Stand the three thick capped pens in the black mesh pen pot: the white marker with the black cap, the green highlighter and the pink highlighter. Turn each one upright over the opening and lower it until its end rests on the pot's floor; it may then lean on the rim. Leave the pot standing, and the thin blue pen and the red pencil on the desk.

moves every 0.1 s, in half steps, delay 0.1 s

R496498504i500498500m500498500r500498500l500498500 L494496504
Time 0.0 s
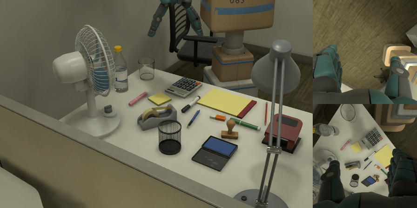C532 R515623588500600500598500518156t500404681i543593684m514593684r486593684l457593684e482529659 L793621614500600500401500483156t500597680i543407683m514407683r486407683l457407683e727549665

Rt500494496i500500499m500500499r500500499l500500499
Rt500508502i500483505m500483505r500483505l500483505 L496496504
Rt500518506i500483505m500483505r500483505l500483505
Rt500522508i500483505m500483505r500483505l500483505
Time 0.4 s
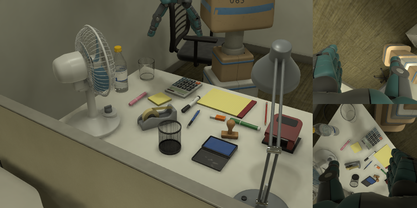C532 R515623588500600500598500518155t500405680i543586686m514586686r486586686l457586686e483528659 L793621614499600500401499483156t500597680i543407683m514407683r486407683l457407683e727549665

Rt500522506i500483504m500483504r500483504l500483504
Rt500518504i500483503m500483503r500483503l500483503
Rt500513502i500485502m500485502r500485502l500485502
R496498506t500512501i500489501m500489501r500489501l500489501
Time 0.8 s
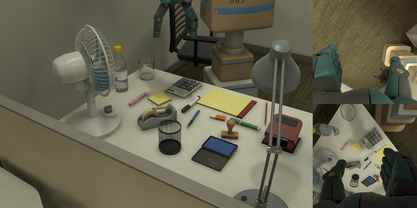C532 R515623588500600500598500518113t500427687i543565691m514565691r486565691l457565691e483528659 L793621614499600500401499483156t500597680i543407683m514407683r486407683l457407683e727549665

Rt500511500i500493500m500493500r500493500l500493500
Rt500511499i500494499m500494499r500494499l500494499
Rt500510499i500495499m500495499r500495499l500495499
Rt500510499i500495499m500495499r500495499l500495499
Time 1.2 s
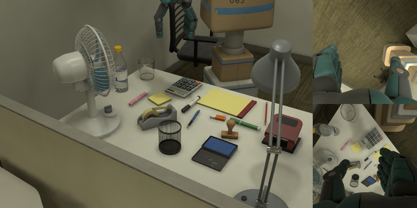C532 R515623588500600500598500518091t500438687i543555691m514555691r486555691l457555691e483528659 L793621614499600500401499483156t500597680i543407683m514407683r486407683l457407683e727549665

Rt500511498i500494499m500494499r500494499l500494499
Rt500511498i500494499m500494499r500494499l500494499
Rt500510498i500494499m500494499r500494499l500494499
R492496508t500510497i500495499m500495499r500495499l500495499
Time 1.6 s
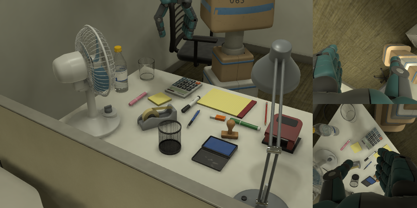C532 R515623588500600500598500518074t500449686i543549689m514549689r486549689l457549689e483528659 L793621614499600500401499483156t500597680i543407683m514407683r486407683l457407683e727549665

R492496510t500510496i500495498m500495498r500495498l500495498
R494496508t500509496i500495498m500495498r500495498l500495498
Rt500508496i500495498m500495498r500495498l500495498
Rt500505498i500495498m500495498r500495498l500495498
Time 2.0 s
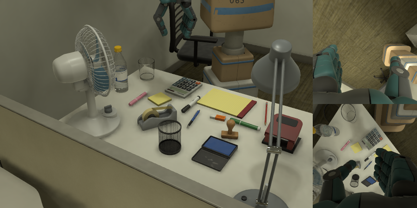C532 R515623588500600500598500518058t500459682i543543687m514543687r486543687l457543687e480530660 L792621614499600500401499483156t500597680i543407683m514407683r486407683l457407683e727549665

Ri500495498m500495498r500495498l500495498
Ri500495498m500495498r500495498l500495498
R500504504498502496500i500495498m500495498r500495498l500495498
R508512500496506490500i500496498m500496498r500496498l500496498
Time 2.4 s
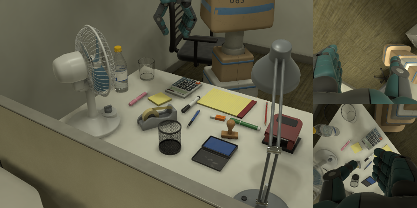C532 R515623588500600500598500518049t500463681i543537685m514537685r486537685l457537685e481530660 L793621614499600500401499483156t500597680i543407683m514407683r486407683l457407683e727549665

R518522495497512484500
R528530489495518478500
R539534483493522472500
R547538480491530464500
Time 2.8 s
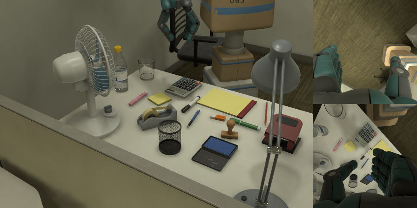C532 R521629585514599496599487507045t500463681i543534684m514534684r486534684l457534684e478533658 L793621614499600500401499483156t500597680i543407683m514407683r486407683l457407683e727549665

R553540476492538458500
R555538472494544452500
R551530468494550450500
R543524464496556446500
